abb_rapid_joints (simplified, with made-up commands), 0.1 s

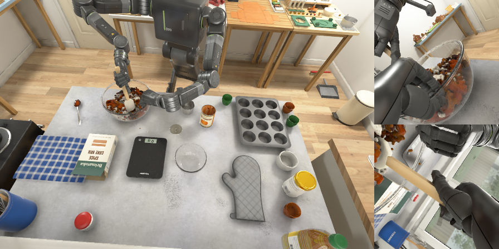R joints 105 41 -115 115 17 -47 7, 573 -117 228, 90 -29 -31, 24 95 -21, 0, tips 63 99 76, 23 45 60, 6 45 54, -12 41 47, -28 38 44. L joints 52 12 -31 63 93 -92 -74, 497 16 103, -11 -41 -91, 24 88 -42, 0, tips 16 -39 123, 19 -54 125, 4 -50 125, -12 -48 122, -28 -50 110. Torso joints 383. Base. Camera 1067 416 865, -55 -17 -82, -35 94 4
T_ROB_R: MoveAbsJ [104.5,40.8,-114.9,115.2,16.6,-47.0,6.7], v10, fine, tool0;
T_ROB_R: g_MoveTo 0.0;
T_ROB_R: Set_thumb [62.5,98.7,76.1];
T_ROB_R: Set_index [22.8,44.9,59.8];
T_ROB_R: Set_middle [5.5,44.7,53.7];
T_ROB_R: Set_ring [-12.3,41.5,46.7];
T_ROB_R: Set_little [-28.1,37.7,44.2];
T_ROB_L: MoveAbsJ [51.5,11.7,-30.6,62.6,92.9,-91.8,-74.0], v10, fine, tool0;
T_ROB_L: g_MoveTo 0.0;
T_ROB_L: Set_thumb [16.0,-38.9,123.3];
T_ROB_L: Set_index [19.5,-54.1,125.1];
T_ROB_L: Set_middle [3.8,-49.8,125.1];
T_ROB_L: Set_ring [-12.4,-48.2,122.1];
T_ROB_L: Set_little [-27.6,-50.3,109.6];
Set_torso [382.5];
Set_base [0.0,0.0,0.0];

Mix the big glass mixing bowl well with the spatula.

T_ROB_R: MoveAbsJ [112.0,46.7,-115.0,121.1,23.6,-46.3,1.9], v300, fine, tool0;
T_ROB_R: Set_thumb [64.3,95.2,79.4];
T_ROB_R: Set_index [23.3,45.1,56.5];
T_ROB_R: Set_middle [5.5,46.7,53.2];
T_ROB_R: Set_ring [-12.5,43.2,46.7];
T_ROB_R: Set_little [-28.5,39.6,42.7];
T_ROB_L: MoveAbsJ [51.6,11.8,-30.5,62.4,93.0,-92.0,-74.1], v20, fine, tool0;
T_ROB_L: Set_thumb [19.4,-72.1,105.6];
T_ROB_L: Set_index [20.0,-35.1,116.5];
T_ROB_L: Set_middle [5.0,-39.7,120.1];
T_ROB_L: Set_ring [-11.8,-45.2,120.5];
T_ROB_L: Set_little [-27.7,-48.4,108.5];
Set_base [-0.1,0.0,0.0];
